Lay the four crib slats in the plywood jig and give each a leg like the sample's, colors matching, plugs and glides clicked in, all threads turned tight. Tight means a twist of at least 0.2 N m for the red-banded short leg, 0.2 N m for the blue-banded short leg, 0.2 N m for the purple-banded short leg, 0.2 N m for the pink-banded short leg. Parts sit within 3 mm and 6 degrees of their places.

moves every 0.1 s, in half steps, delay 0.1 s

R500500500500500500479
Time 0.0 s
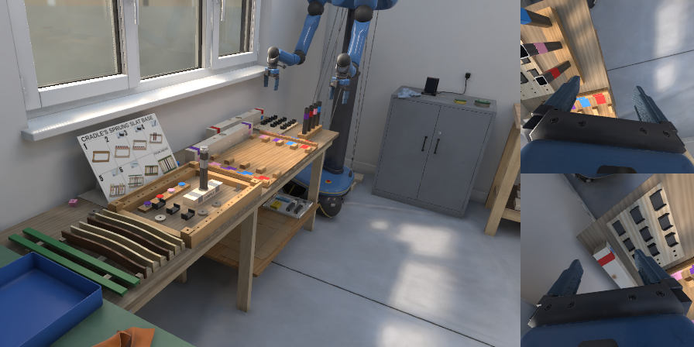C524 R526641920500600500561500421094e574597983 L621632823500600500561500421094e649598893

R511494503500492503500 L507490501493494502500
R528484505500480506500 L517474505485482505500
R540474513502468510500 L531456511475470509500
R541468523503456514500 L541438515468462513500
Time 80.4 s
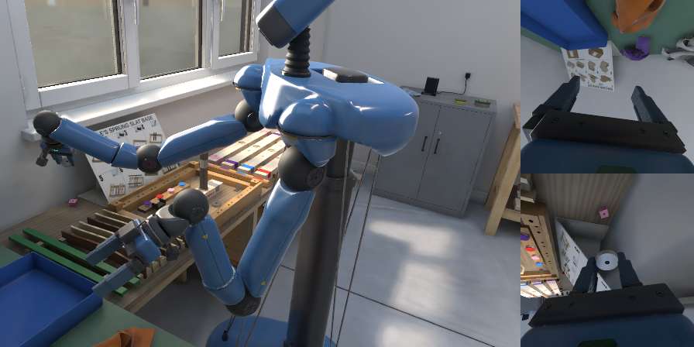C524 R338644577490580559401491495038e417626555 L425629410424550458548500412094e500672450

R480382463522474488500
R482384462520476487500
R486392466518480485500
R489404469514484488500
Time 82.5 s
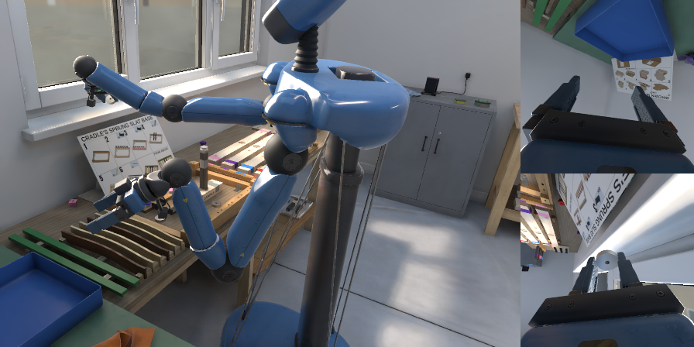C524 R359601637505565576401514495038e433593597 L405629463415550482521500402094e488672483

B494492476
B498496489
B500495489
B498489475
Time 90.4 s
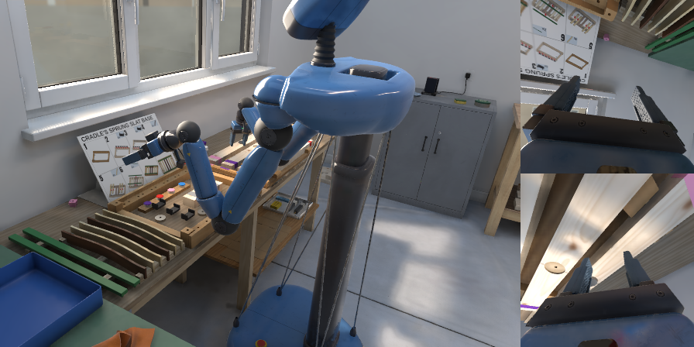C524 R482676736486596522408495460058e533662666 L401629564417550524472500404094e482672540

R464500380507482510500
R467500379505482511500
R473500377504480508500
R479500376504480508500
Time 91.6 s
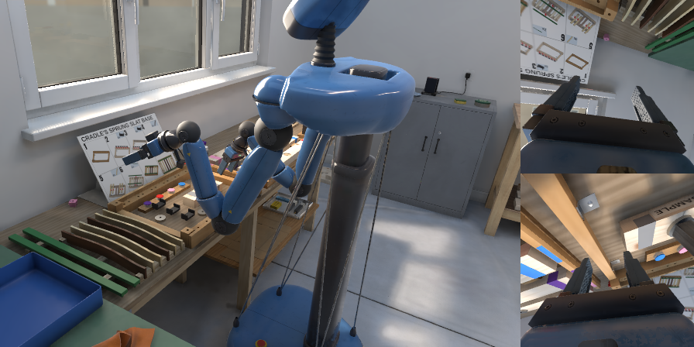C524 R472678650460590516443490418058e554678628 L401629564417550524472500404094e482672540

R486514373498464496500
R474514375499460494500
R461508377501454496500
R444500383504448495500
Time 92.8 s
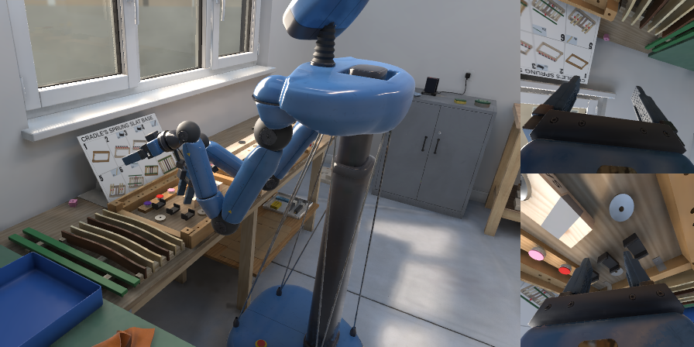C524 R436680587479597492557506418058e516662611 L400629564417550524472500404094e482672540

R456514458512460484500
R472510470507474490500
R488504489502490497500
hold
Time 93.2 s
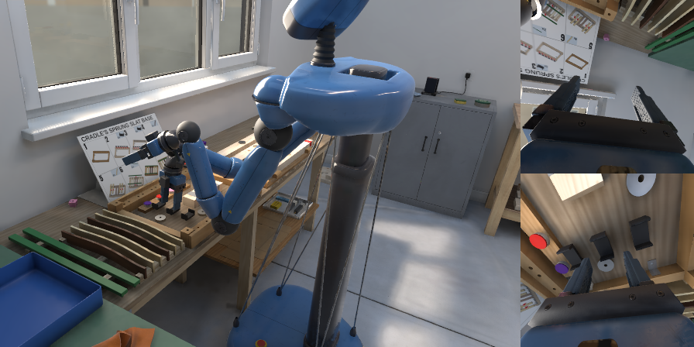C524 R427683579493600496579504439058e503651605 L400629564417550524472500404094e482672540

hold
hold
hold
hold
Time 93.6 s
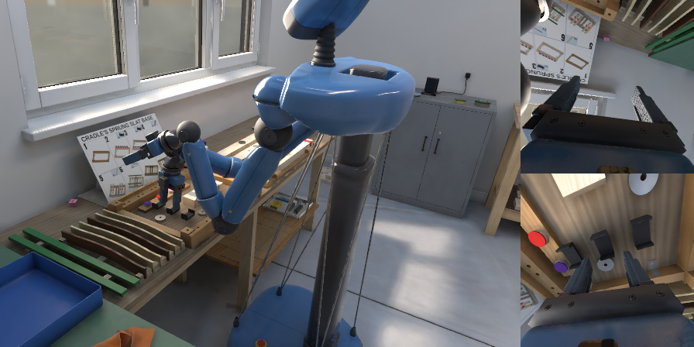C524 R427683579493600496579504439058e503650605 L401629565417550524472500404094e482672540

hold
hold
hold
L500512483500496493500
L498528462501490486500
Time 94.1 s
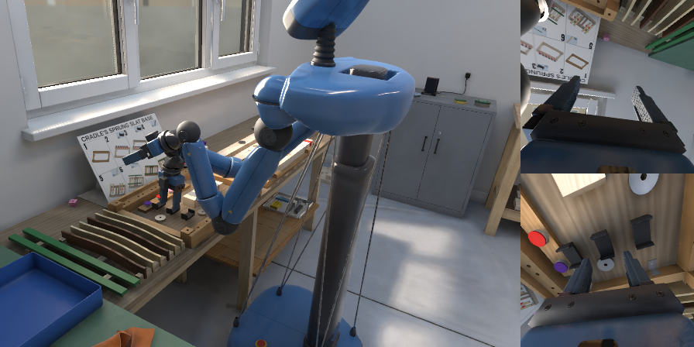C524 R427683579493600496579504439058e503650605 L401629564417550524472500404094e482672540

L500544436500484480500
L506556413499480474500
L516558403499478474500
L523558400500476476500
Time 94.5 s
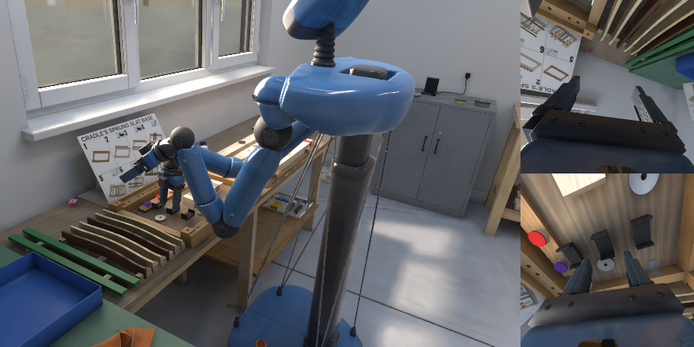C524 R427683579493600496579504439058e503650605 L401640548424564514485504401094e483672536

L530560401498474479500
L535562404497474480500
L537566411497476483500
L536570417496478485500
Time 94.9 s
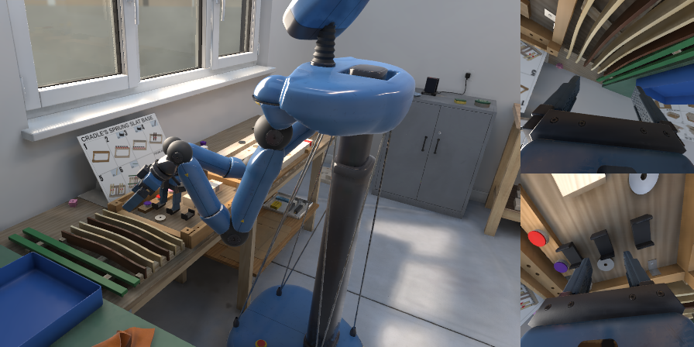C524 R427683579493600496579504439058e503650605 L408653527434575500504504400094e490675530

L531566426497480488500
L523556438497482490500
L516542455496488492500
L508528471497492493500
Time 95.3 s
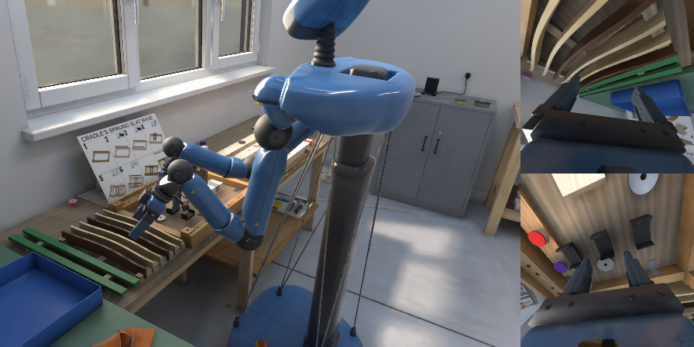C524 R427683579493600496579504439058e503650605 L414666513441580491518501402094e502677528

L504512488
L501502498
hold
hold
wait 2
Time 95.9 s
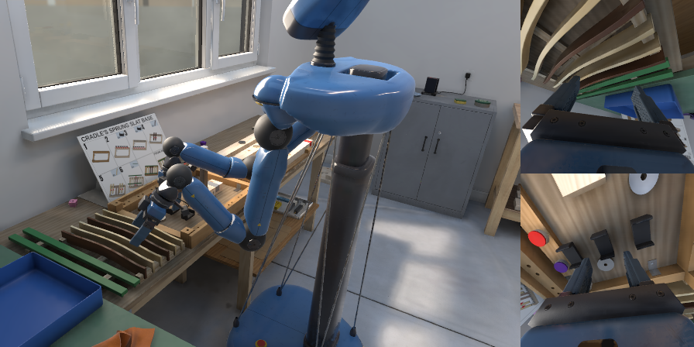C524 R427683579493600496579504439058e503650605 L415670509444582488521500402094e504678528

hold
L500498500
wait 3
R492486494501496498500
R483476490504490495500
R479480485505486494500
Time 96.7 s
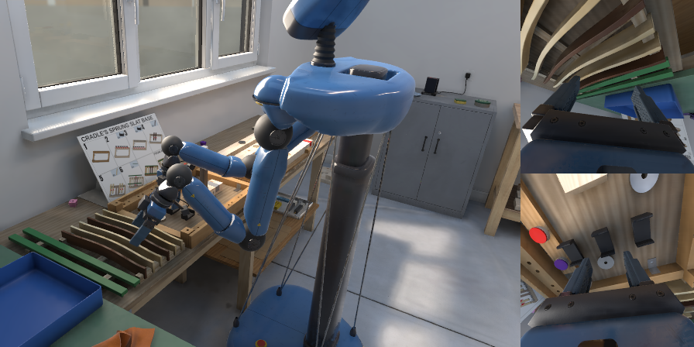C524 R425681578494600497581503441058e502649605 L415670509444582488521500402094e504678528

R476496482505484494500
R474516481504484495500
R478532486502486494500
R487536493
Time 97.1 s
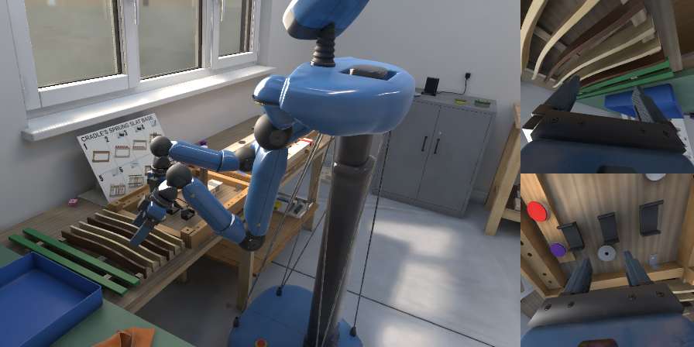C524 R420683575499600500587501451058e495640601 L415670509444582488521500402094e504678528

R497528498500498500500
R500516500
hold
hold
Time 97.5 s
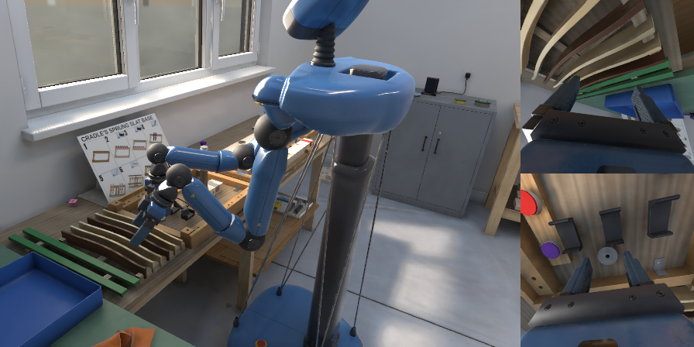C524 R419688574500600500588500453058e494638600 L415670509444582488521500402094e504678528

hold
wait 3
R501512498
R501526498
R501532498
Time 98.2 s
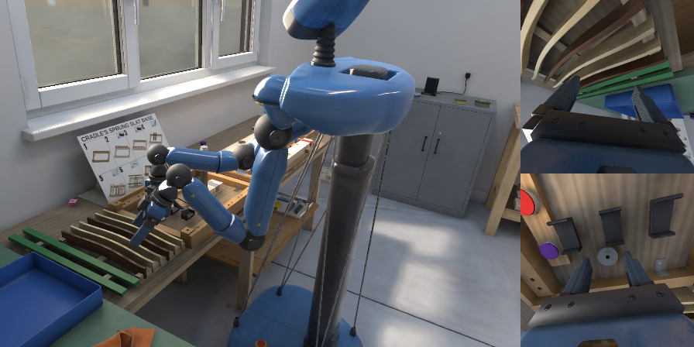C524 R419689574500600500588500453058e494638600 L415670509444582488521500402094e504678528

R501528498
R501516498
hold
hold
